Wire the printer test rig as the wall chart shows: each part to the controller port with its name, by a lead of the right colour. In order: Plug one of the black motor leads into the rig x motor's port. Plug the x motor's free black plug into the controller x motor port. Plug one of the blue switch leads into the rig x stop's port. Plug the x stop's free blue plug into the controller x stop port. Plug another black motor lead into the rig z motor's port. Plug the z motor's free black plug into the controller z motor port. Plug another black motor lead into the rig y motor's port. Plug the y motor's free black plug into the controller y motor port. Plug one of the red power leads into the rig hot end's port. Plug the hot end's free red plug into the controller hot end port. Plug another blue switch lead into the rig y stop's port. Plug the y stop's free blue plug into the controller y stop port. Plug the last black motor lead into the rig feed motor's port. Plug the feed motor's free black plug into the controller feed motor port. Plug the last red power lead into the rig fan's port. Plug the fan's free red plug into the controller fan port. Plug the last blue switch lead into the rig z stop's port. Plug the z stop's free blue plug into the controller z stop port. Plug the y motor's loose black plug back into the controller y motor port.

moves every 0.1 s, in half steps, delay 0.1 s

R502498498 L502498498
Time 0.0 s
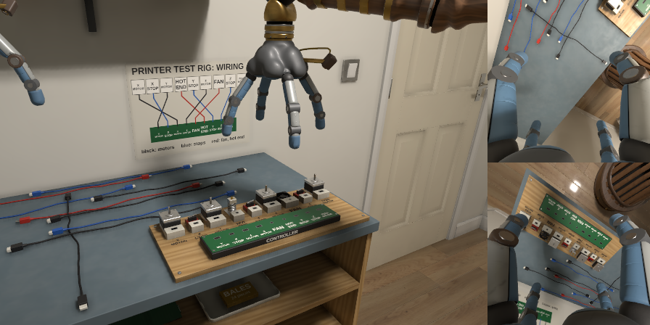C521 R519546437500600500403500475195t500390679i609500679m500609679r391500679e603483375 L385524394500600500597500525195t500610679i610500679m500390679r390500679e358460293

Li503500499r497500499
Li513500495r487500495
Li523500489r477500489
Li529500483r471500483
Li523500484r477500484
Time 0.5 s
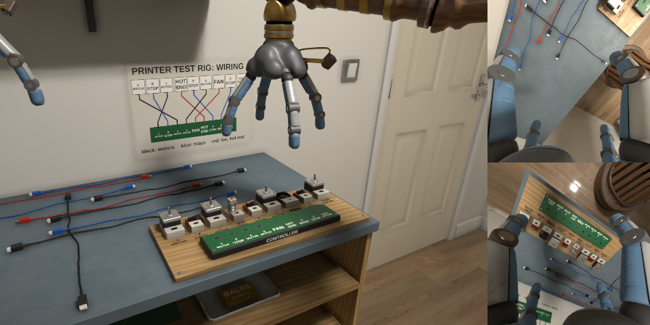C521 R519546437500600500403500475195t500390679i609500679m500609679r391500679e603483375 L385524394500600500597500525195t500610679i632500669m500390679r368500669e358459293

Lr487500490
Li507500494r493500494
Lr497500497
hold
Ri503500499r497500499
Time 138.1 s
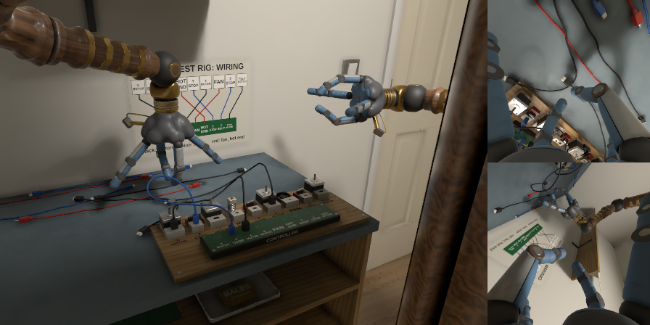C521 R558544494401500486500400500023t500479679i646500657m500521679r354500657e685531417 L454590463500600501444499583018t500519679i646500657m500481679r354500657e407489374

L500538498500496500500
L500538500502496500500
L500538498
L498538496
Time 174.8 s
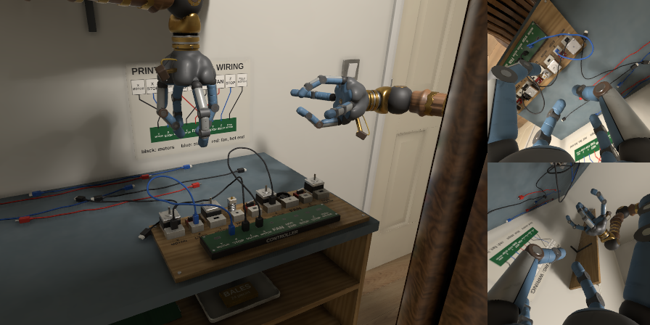C521 R543543487401500486500400500023t500478678i646500657m500521678r355500658e682533418 L470552448500600500411500455025t500523679i582500679m500478679r418500679e401471371

L467506465500528500500t500492496i561500481m500511495r439500481
L443510443502548498500t500497500i554500478m500502500r445500478
L425514425502562498500t500493497i523500486m500510495r476500486e466486403
R498498496 L419524421500564500500t500484490i501500500m500523485r499500500e470484401
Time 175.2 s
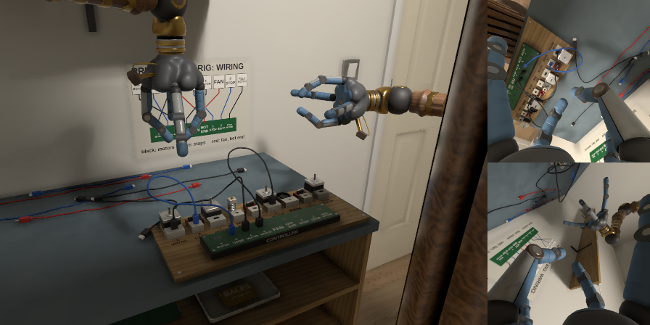C521 R543543487401500486500400500023t500478678i646500657m500521678r355500658e682533418 L459555437501600501401501488014t500517678i642500660m500484677r357500660e395469355

L427538429500564500500t500498499i503500498m500504499r498500499e480492414
L445566449500562500500t500495498i497500503m500508496r504500503e491514442
L463592469500562502500t500501501i492500506m500499501r508500506e499528472
L476608484500566502500t500508504i503500497m500488506r496500497e504534498
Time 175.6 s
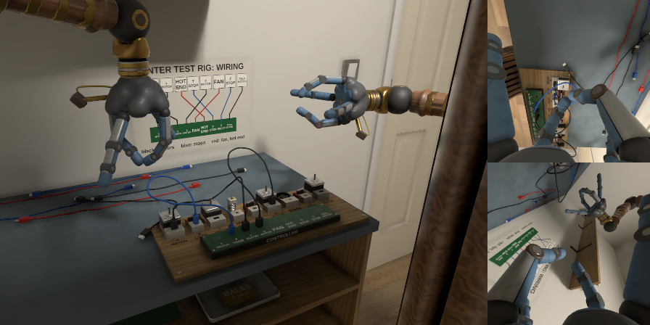C521 R543543486401500487500400500023t500478678i646500657m500521678r355500658e682533418 L446569426501600500407501536000t500510674i640500663m500494672r361500663e392471341

L484606490500566500500t500509505m500487507e508534512
L488582492500552500500
L492554494502534502500
L498526494502516502500r498500498
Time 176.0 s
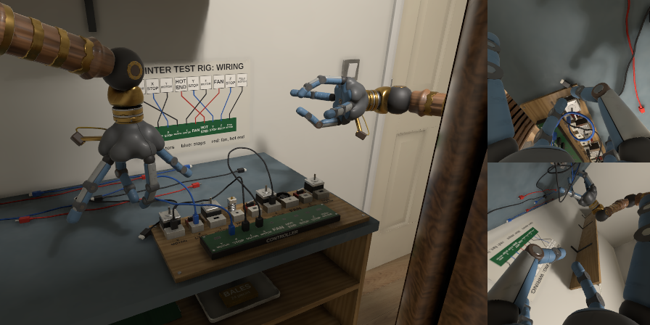C521 R543544487401500486499400500023t500478678i646500657m500521678r355500658e682533418 L443588424501600500428501570018t500519679i645500658m500481678r356500659e393477342

hold
hold
hold
Lr497500497
hold
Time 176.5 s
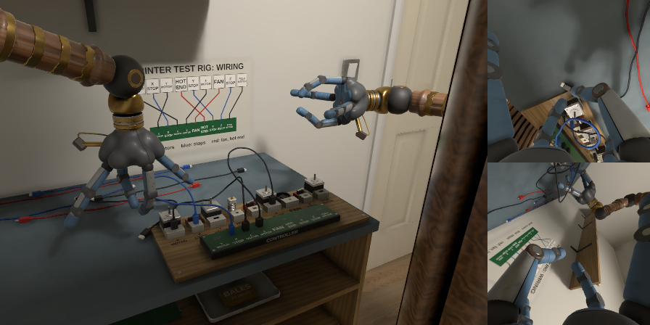C521 R543544487401500486500400500023t500478678i646500657m500521678r355500658e682533418 L443589424500600500430500571019t500520679i645500658m500481678r356500660e393477342

L502502498
L506516498500504500500
L512530496500508500500
L514536494500508500500
L512536494500508500500
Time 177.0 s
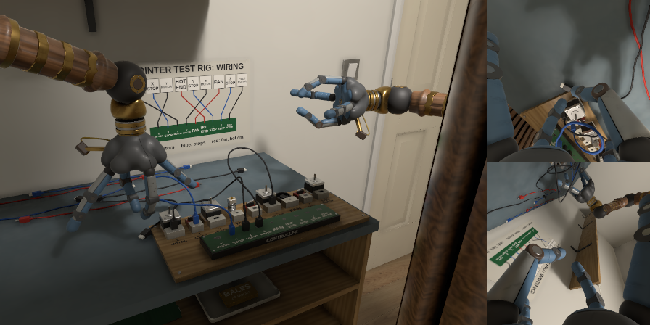C521 R543543487401500486500400500023t500478678i646500657m500521678r355500658e682533418 L445594424501600500432501574019t500520679i645500658m500481678r356500660e394481344

L508536496
L504536498502502500500
L502530498
L500520496
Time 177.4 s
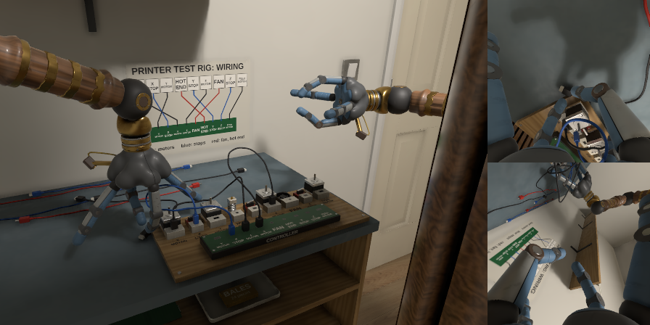C521 R543543487401500486500400500023t500478678i646500657m500521678r355500658e682533418 L446601424501600500435501576019t500520679i645500658m500481678r356500660e395485345

L498512498
L500508498
hold
hold
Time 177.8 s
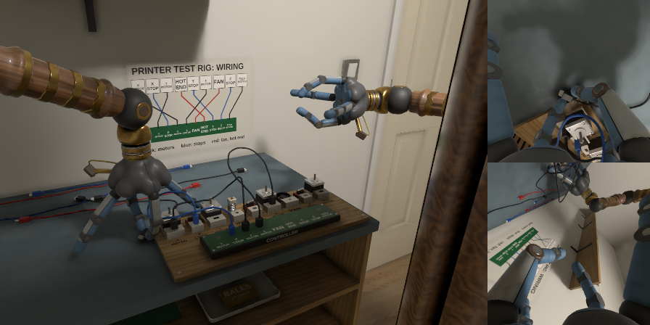C521 R543543487401500486500400500023t500478678i646500657m500521678r355500658e682533418 L446605423501600500435500576019t500520679i645500658m501481678r356500660e396487345

L502500500m498499501
hold
Lt500497500m498501501r498500498
Lt500494500m498504501
Lm498505500
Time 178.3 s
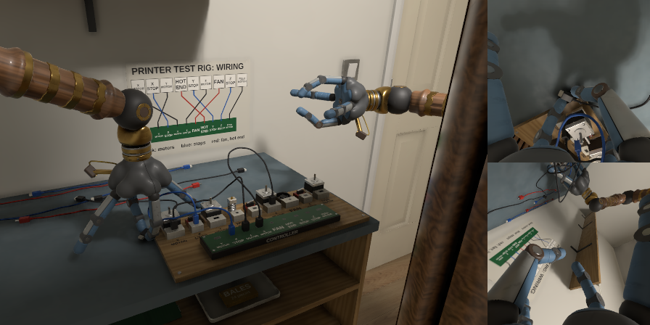C521 R543543487401500486500400500023t500478678i646500657m500521678r355500658e682533418 L446605423501600500435500576018t500519679i645500658m502482679r356500660e396487345

Lt500499499m498502499
Lt500494497i499500502m498509496r498500498
L502502498t500490495i495500504m498514493r501500501
Li492500506r506500505
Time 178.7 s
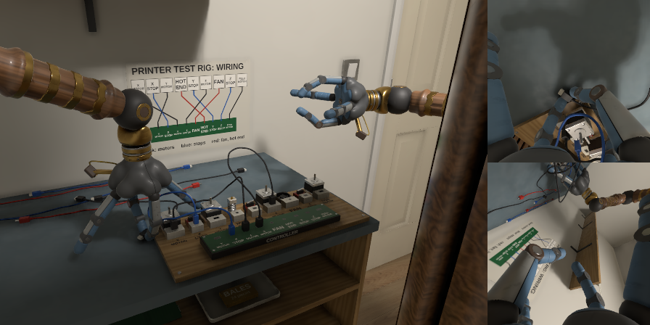C521 R543543487401500486500400500023t500478678i646500657m500521678r355500658e682533418 L446605423501600500435500576013t500516679i646500657m502484679r358500661e396487345

L500502498t500494497i492500506m498508496r507500506
Lt500493497i492500506m498510495r507500505
L500502498i492500505m498509495
Lt500492496i492500505m498511494r504500503
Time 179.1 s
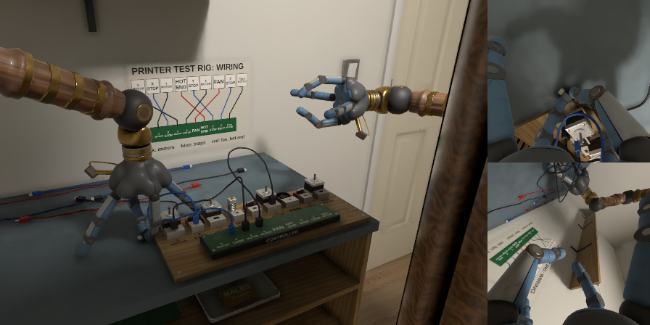C521 R543543487401500486500400500023t500478678i646500657m500521678r355500658e682533418 L446605423501600500435500576010t500515679i635500666m502485679r366500667e396487345

Lt500492495i492500505m498512493r507500505
Lt500491495i494500504m498514493
Lt500490494i494500504m498515491r502500502
Lt500489494i493500504m498517491
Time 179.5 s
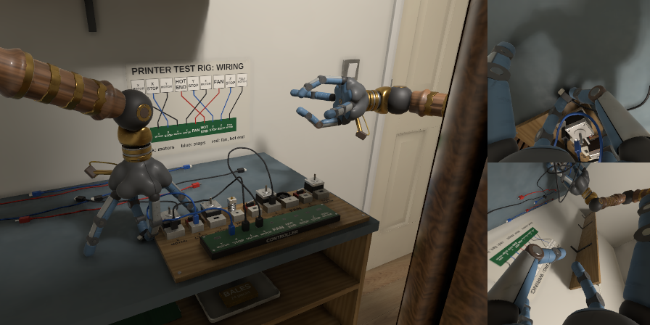C521 R543544487401500486500400500023t500478678i646500657m500521678r355500658e682533418 L446605423501600500435500576010t500515679i627500671m502485679r371500671e396487345

L500500498t500487493i493500504m498519489
L496490500t500482489i493500504m498526483
L488478506t500481489m498527483
L466454523500494500500t500486492i496500502m497520488
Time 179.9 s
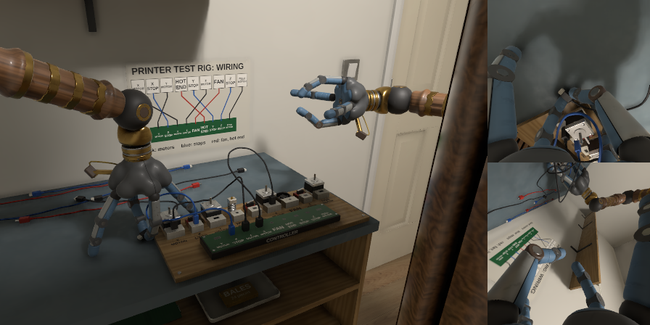C521 R543544487401500486500400500023t500478678i646500657m500521678r355500658e682533418 L445604424501600500435500576009t500514679i618500676m503485679r372500671e395486345

L443436545500486500500t500492496i497500501m497513493r500500499
L431430569498470502500
L430432583498452502500t500490494m497516491
L445434569500442500500t500487493m497519489e503480532
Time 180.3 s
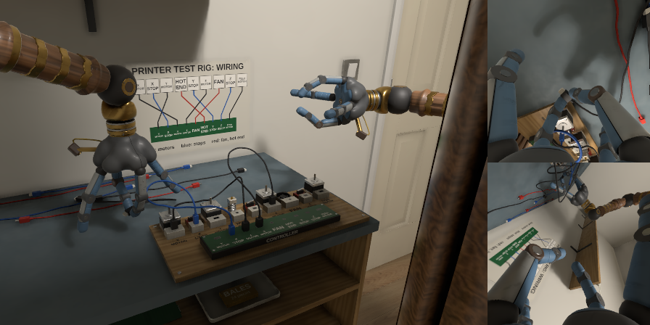C521 R543543487401500486500400500023t500478678i646500657m500521678r355500658e682533418 L433590436500600500422500563010t500514679i615500677m503485679r376500674e395479349

L463434543500438500500t500486491i501500500m497522487e500476518
L486428516500432502500t500484490m497524485e496476502
L500420496500424502500t500483489m497526483e494476492
L508414488502418502500t500482489m496528482e492472484
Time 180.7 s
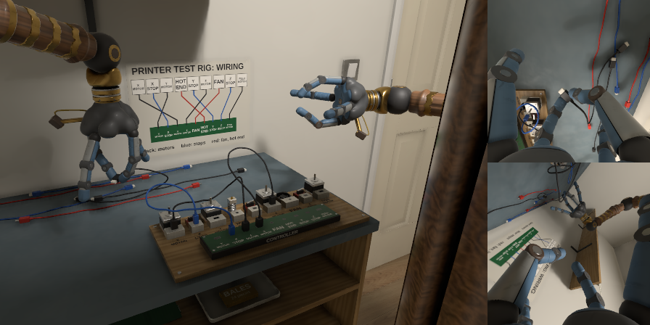C521 R543544487401500486500400500023t500478678i646500657m500521678r355500658e682533418 L426575444500600499401500517009t500513678i616500677m504485679r377500675e394473349

L512414488500418500500e494472490
L524428498500418500500e498478504
L540446511500420500500e504496520
L556462521498424498500e511520538
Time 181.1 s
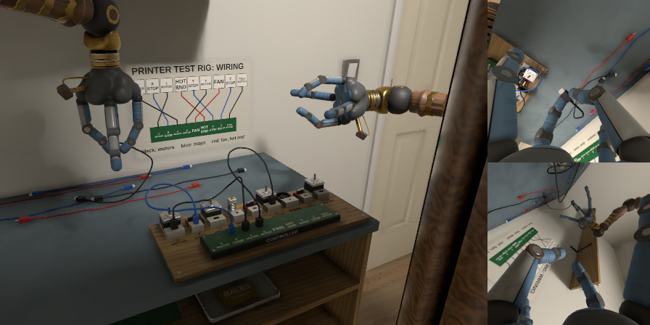C521 R543543486401500486500400500023t500478678i646500657m500521678r355500658e682533418 L429559443500600501408500461008t500513678i616500677m504485679r377500675e393468347

L566476527498424498500
L571482529500424500500
L573480529500424500500
L575480531500424500500e525510566
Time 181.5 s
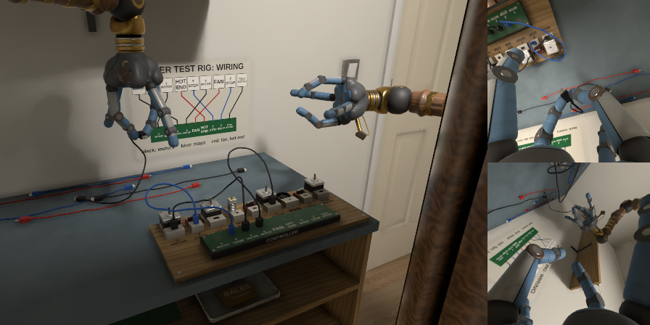C521 R543544487401500486500400500023t500478678i646500657m500521678r355500658e682533418 L444552450500600500452500412008t500513678i616500677m504485679r377500675e396473359

L575480533500424500500e527508567
R490500492 L573480531500424500500e529508565
R464502479 L571482529500424498500e531508563
R437504463 L564482527500430498500
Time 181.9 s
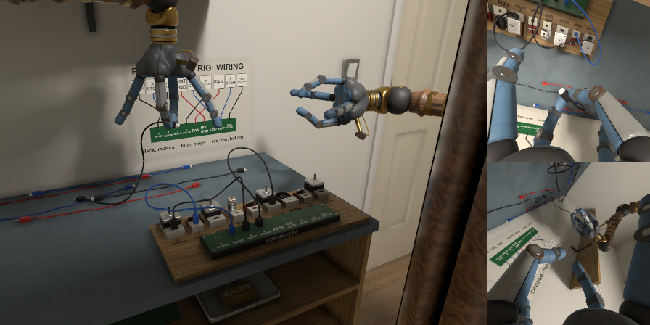C521 R543544486401500486500400500023t500478678i646500657m500521678r355500658e682533418 L459548457500600500502500400008t500513678i616500677m504485679r377500675e401474370

R409508448e466524515 L548486519502446500500
R393510442e458524523 L532490511502464500500
R385510438e451524529 L514496502502482500500
R385508444e445522537
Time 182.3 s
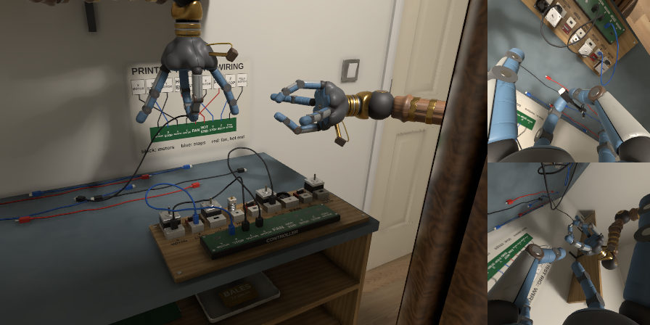C521 R521546475401500486500400500023t500478678i646500657m500521678r355500658e672539423 L471545462500600500545500411008t500513678i616500677m504485679r378500675e406476380

R381504456e435520549 L498498498500502498500t500484490
R385502468e427516555 L500498498t500489494i499500500m495520488r494500496
R402500480e433510551 Lt500493496m495514492
R418500487e441506545
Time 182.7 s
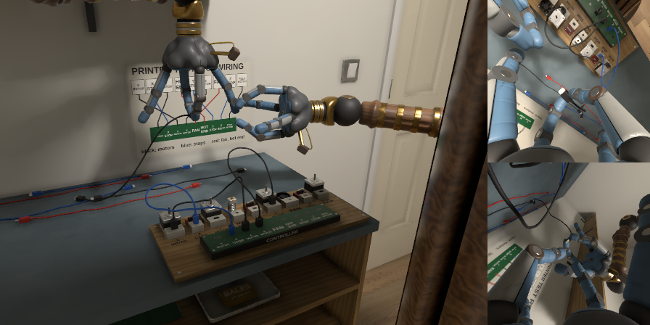C521 R498547467401500486500400500023t500478678i646500657m500521678r355500658e661543430 L471545462500600500545500411009t500513678i616500677m504485679r378500675e406476380

R422498489e439504543 Lm496514492
R426498487e439504537 Lm497514492
R444498489e453502527
R466498493e470500519
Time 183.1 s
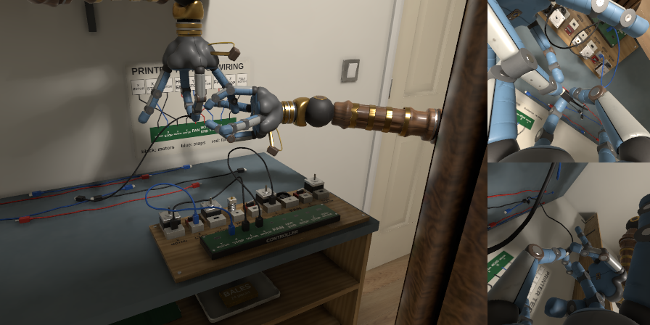C521 R478547464401500485500400500023t500478678i646500657m500521678r355500658e646544440 L471546462500600500545500411010t500515679i615500677m502485679r377500675e406476380

R484498498e482500512
R494500498e490500506
Re494500502
Lt500491495m499514492r494500496
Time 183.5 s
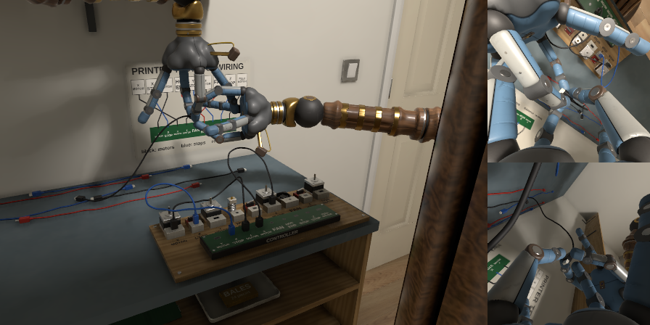C521 R475547464401500486500400500023t500478678i646500657m500521678r355500658e644544442 L471546462500600500545500411010t500515679i615500677m502485679r377500675e406476380

hold
hold
hold
hold
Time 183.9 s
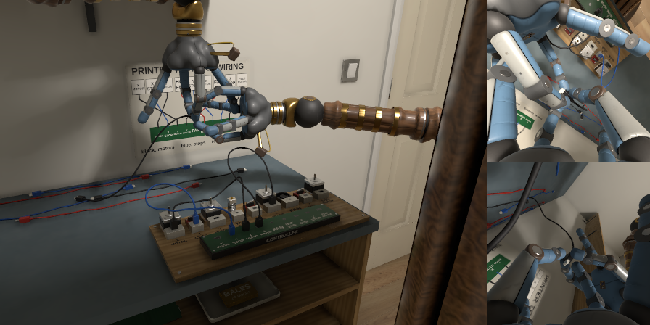C521 R475547464401500486500400500023t500478678i646500657m500521678r355500658e644544442 L471546462501600500545500411010t500515679i615500677m503485679r376500674e406476380

R504498500
hold
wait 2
R502500496t500503500m500497500
R504502496t500504500m500496500
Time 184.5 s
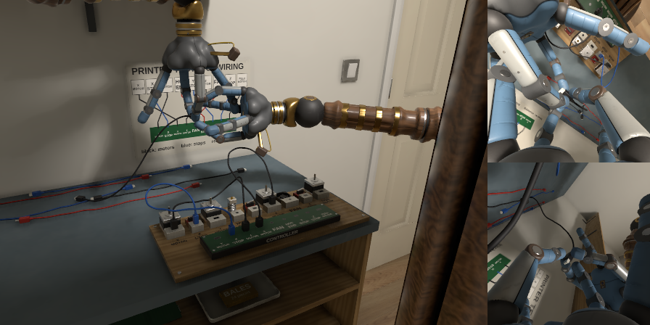C521 R475547464401500486500400500023t500478678i646500657m500521678r355500658e644544441 L471546462501600500545500411010t500515679i615500677m503485679r376500674e406476380

R504502496t500504500m500496500
Rt500504500m500495500
Rt500504500m500495500
Rt500504500m500495500
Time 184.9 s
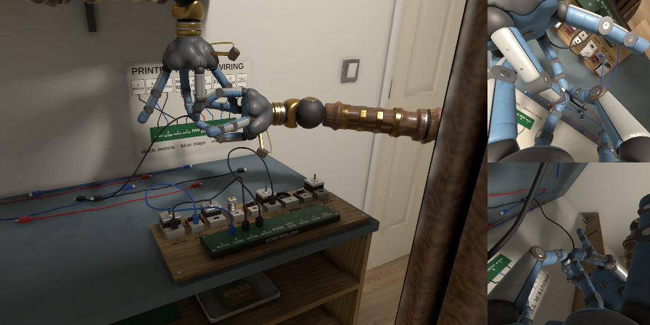C521 R475548464401500486500400500015t500483678i646500657m500517679r355500658e645544441 L471546462501600500545500411010t500515679i615500677m503485679r376500674e406476380

Rt500504500m500495500
Rt500504498i500500501m500494496
Rt500512492i495500504m500480487r505500505
Rt500521486i492500506m500469477r508500506
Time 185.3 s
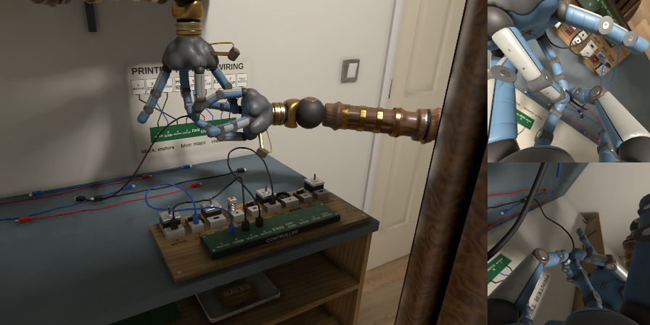C521 R476548464401500486500400500009t500486679i646500657m500514680r355500658e645544441 L471546462500600500545500411010t500515679i615500677m503485679r376500674e406476380

Rt500523484i492500506m500466474
Rt500522485i492500506r510500508
Ri492500506m500467475r506500504 Lt500493497m498510495r496500497
Ri492500505r503500502 L498498496506498490500t500498499m499504498r498500499
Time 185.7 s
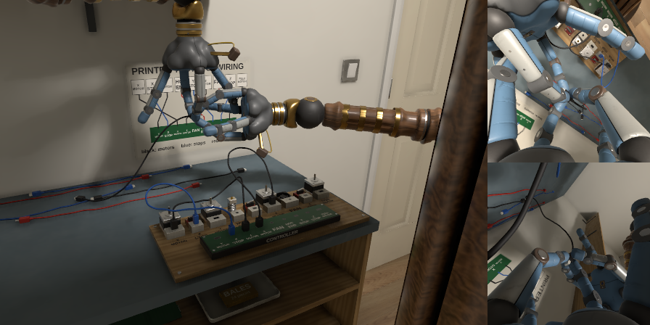C521 R475548464401500486500400500005t500488677i637500664m500513678r367500668e644544441 L471546462501600500545500411010t500515679i615500677m503485679r376500674e406476380

Ri492500505r502500501 L496500494512498476500t500501500m500499500r499500500
Ri492500505r505500503 L492502492521500458500m500499500
Ri493500504 L488504490529500443500t500502499m500498499e476604370
Rt500521486i492500504r505500503 L488504490533498437500t500502499m500498499r501500500e489608360
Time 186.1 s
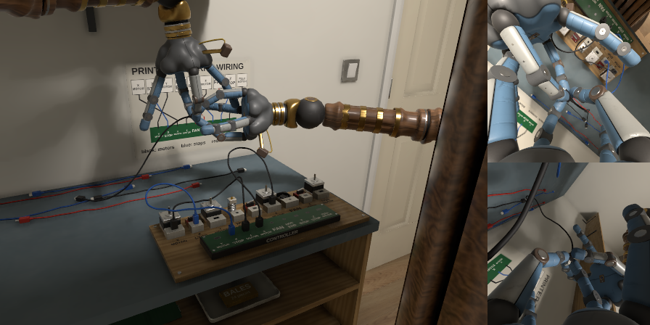C521 R476548464401500486500400500005t500488677i628500670m500513678r371500671e645544441 L471546462518598509545500411013t500516679i615500677m503483680r376500674e402485368

Ri492500504r504500502 L490506492533498437500t500505500i510500495m499495500r493500495e510614370
L492506494533498439500i517500491m498496500r486500490
Ri495500503r503500502 L494508496531498441500i517500491m497497500r484500489
Rr504500502 L496508498531500443500t500501500i516500489r485500489
